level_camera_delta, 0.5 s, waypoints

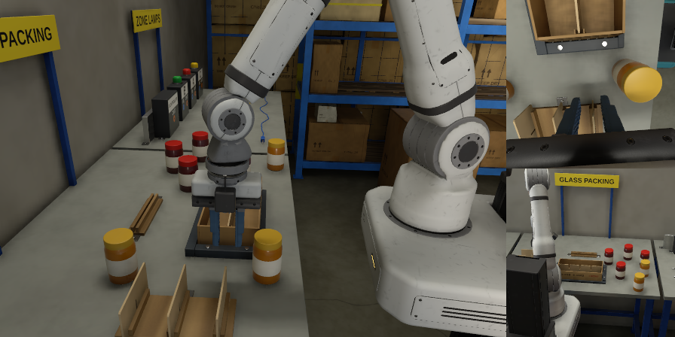R -36 380 550, 0 100 0, 100 0 -3, 28. Base. Camera 479, 1 41 91, 100 -2 0

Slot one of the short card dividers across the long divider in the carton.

R499500425500501500500 B501500500
